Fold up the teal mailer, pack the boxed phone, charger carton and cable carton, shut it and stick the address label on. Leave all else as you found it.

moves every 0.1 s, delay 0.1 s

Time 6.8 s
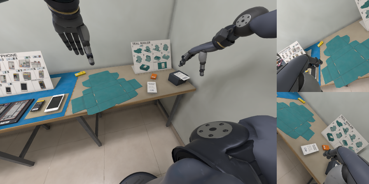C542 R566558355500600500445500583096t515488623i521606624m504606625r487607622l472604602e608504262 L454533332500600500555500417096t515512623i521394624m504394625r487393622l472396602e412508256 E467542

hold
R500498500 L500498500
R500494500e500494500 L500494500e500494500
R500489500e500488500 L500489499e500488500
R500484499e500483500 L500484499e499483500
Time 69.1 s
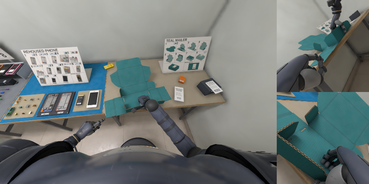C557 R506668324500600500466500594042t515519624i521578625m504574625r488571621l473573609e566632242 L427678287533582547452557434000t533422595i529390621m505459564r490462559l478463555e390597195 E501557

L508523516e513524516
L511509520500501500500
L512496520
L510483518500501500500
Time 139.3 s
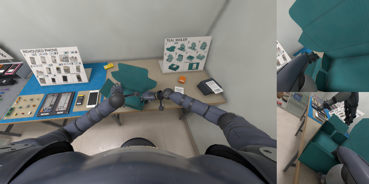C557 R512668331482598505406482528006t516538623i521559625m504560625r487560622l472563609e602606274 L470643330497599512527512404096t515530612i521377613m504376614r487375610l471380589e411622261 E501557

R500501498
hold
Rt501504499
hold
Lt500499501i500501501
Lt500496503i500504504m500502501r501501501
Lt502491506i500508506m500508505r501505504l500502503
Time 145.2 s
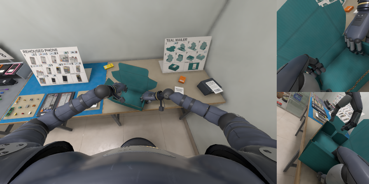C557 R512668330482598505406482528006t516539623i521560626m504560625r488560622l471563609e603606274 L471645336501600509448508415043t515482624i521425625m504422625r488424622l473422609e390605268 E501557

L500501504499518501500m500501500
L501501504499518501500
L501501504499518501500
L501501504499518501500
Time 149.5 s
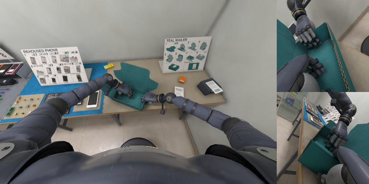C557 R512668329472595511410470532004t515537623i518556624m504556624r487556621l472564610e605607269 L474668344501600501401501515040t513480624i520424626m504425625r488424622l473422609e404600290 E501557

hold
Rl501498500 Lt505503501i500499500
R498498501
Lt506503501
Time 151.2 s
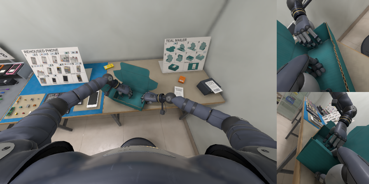C557 R512668332472595517410468529004t521536623i529555624m505555623r488555621l473561608e605607272 L474668345501600502401500514041t515482624i520425625m504427625r488424622l473422609e404600291 E501557

R496518498 Lt500496500
Rt501536482i496483493m500494497r500497499 Lt500497500
R496519497t499529487i493489496m500497498r500498499l500500501 Lt500498500i501501500
Rt497521492i495492497m500499499r500499500l500501501
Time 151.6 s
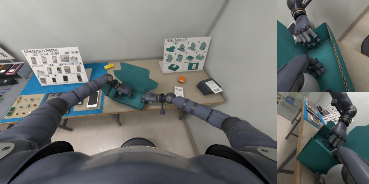C557 R512668332472595517410468529004t521536623i527555624m504555623r488555621l473561608e605607271 L474668345501600502401500514041t515481624i520424625m504426625r488424622l473422609e404600291 E501557

Rt498516495i500494498m501500500
R496520498t497513497i500495499r500499500 Lt501497500i501502500
R496520498495504506500t497510498i500496500m500501501 Lt501496500
R497520498494504505500t497509498i500497499 Li501503500
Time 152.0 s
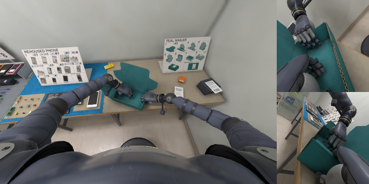C557 R512668332471594517410468529006t519536623i521557624m504556624r487556621l472564610e605607271 L473668345500600502401500514041t514481624i520424625m504426625r488424622l473422609e404600291 E501557

R498520498494503504500t497507499i500496499 Lt501495500
R498520497494502504500i499497499m500501500
R499519498495502503500t497505500l500499500
R500520498497501502500
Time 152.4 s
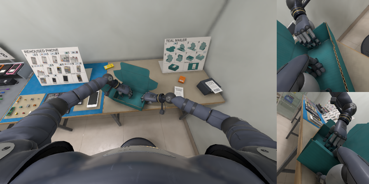C557 R512668332473595514410470532006t518537623i521558624m504557625r487557622l472565610e605607272 L474668345500600502401500514041t515481624i520424625m504426625r488424622l473422609e404600291 E501557

R500521498i500498500 Lt501497500i501502500
R500522498t498504500
R500523498497501502500r501498499
hold
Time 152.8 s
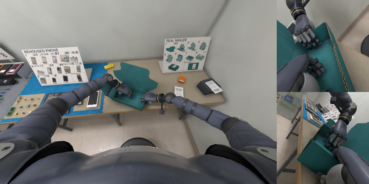C557 R512668331473596513410471533006t517537623i521558625m504558625r487557622l472566610e605607271 L473668345500600502401500514041t515481624i520424625m504426625r488424622l473422609e404600291 E501557

R500524498
Rr500498499
hold
Rt498503500
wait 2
R499523497496500503500t499507499i500496499m500499500
R499522496494500504500t499508498i500495498
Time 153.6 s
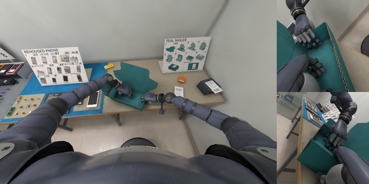C557 R512668331474596513410471533006t517537623i521559625m504558625r487558622l471566610e605607272 L473668345500600502401500514041t515481624i520424625m504426625r488424622l473422609e404600291 E501557

R498521495492501505500
R498520494491501505500t500509498m500499499
R498520494490501505500
R498521493490501506500
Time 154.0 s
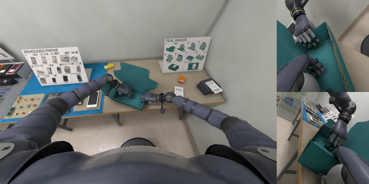C557 R512668330472596508411471534006t514537623i521557624m504558625r487557622l471567610e604607272 L473668345500600502401500514041t515481624i520424625m504426625r488424622l473422609e404600291 E501557

R498521493491501505500l501498499
R499523493
Rl501498500
R499524494493501503500l501499500 Lt500496499
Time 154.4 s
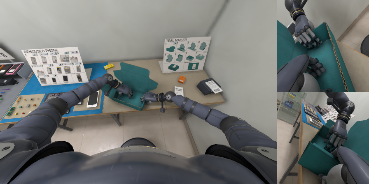C557 R511668330470595504411470535006t511536623i521557624m504557624r487557621l471568609e604607272 L473668344500600502401500514041t515481624i520424625m504426625r488424622l473422609e404600291 E501557

Rl501499500 Li501503500
R498525494l501499500 Lt500496500
Rl501499500 Lt501493500i501504500m500501500
hold
Rl500499500 Lt501492499
R498524494 Lt501494499
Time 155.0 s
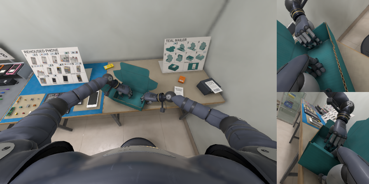C557 R511668330469595503411470536006t511537623i521557624m504558624r487557622l472572609e604607272 L473668345500600502401500514040t515481624i521425625m504427625r488424622l473422609e404600291 E501557

Lt501495499i500503500m500499500
Lt501496500i500502500
Rl501499500 Lt501497500
R498521495494501500500t505512497i500495499m500499500 L498512500t501494500i501503500
R498515496495503495500m500498500 L498510501m500501500
R497508498497503492500 L499507501t501492499
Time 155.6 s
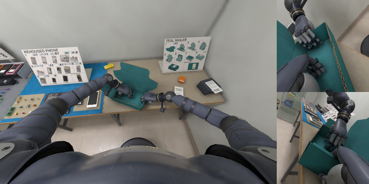C557 R511668330472596503411473537005t511538623i521558625m504558624r487558622l472573609e604607272 L473668344500600502401500514041t515482624i520425625m504426625r488424622l473422609e404600291 E501557

R497501500498503491500i499494498 L499505500t500493499
R498498502499502492500 L499503498500499500500t500495499
R498498502500500497500 L498503495500497500500t500500501i500502500m500499500
R499498502500496500500 L496503492500495500500t500503501i500501501
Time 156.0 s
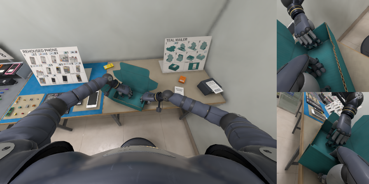C557 R512668328485599503409486539005t512538623i521557625m504558625r487559622l473572609e604605273 L474668342500600501401500513034t515476623i521426625m504427625r488424622l473422609e403600289 E501557

R500499501500492501500 L495503487500492501500t500506501i500498501m500498501
R500500501501490501500t504513496 L495504485500490501500t501507501
R499499501501490501500 L495504484499490500500t500504500m500499500
R499499501500492500500 L496504485499491500500i500498500
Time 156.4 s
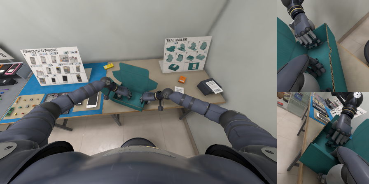C557 R511668328484599501405484528005t513538623i521558625m504558625r487557622l473572609e603604276 L472668338500600502400500501040t515481624i521426625m504426625r488424622l473422609e398600284 E501557

R500500500500494500500 L497504488500493500500t501501500m500499500
R500500500500495500500t501506498i500496499m500499499r500499500 L498504492500496501500i501498500
R500499501500496500500t499500500i500499500m500501500r500501500
R500499501500497500500t499498500i500501500m500502500r500502500l500502500 Li501499501
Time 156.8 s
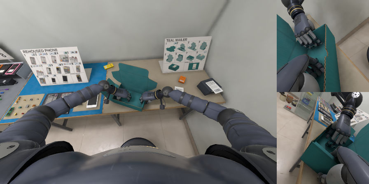C557 R511668328484599500403485519006t514538624i521559626m504558625r487556621l473572609e602603278 L471668334500600502400500492042t514482624i521424625m504425625r488424622l473422609e394600280 E501557

R500499501500497500500t500497500i500502499m500503500r500504500l500503500 L499504498499500500500t502500500
R500499500500498499500t500497499i500503499m500504500r500505500l500505500 Li501500501
R499500500500499498500t500492500i500507500m500508500r500510500l500508500
R499501500499499496500t501484500i500515500m500515500r500513500l500515500
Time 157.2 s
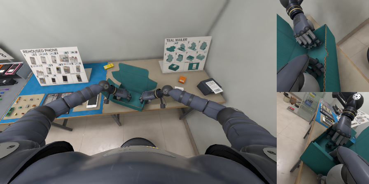C557 R511667329485599500402485515013t513534623i521562625m504562625r487561621l472576609e601603279 L472668334501600501400501492042t515482624i521424626m504425625r488424622l473422609e394600280 E501557

R499501500499500495500t501479501i500519500m500520500r500517501l500517498
R498501500499501494500t501483500r500513500l500510499
R498502500499502492500t501490500r500511500l500502500e495495510 Li501500500
R498502500498503491500l500497501
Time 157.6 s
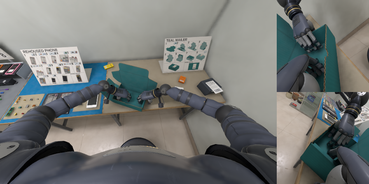C557 R511667329493600498401493516054t514513624i521581625m504582625r487579622l472593608e600602282 L471668334501600501400501492042t516482624i521425626m504425625r488424622l473422609e394600280 E501557

R497501501498503491500l500495501 Lt500499501
R497501500499502493500
Rl500498500 L499504498
R500501500l500498500 Li500500499
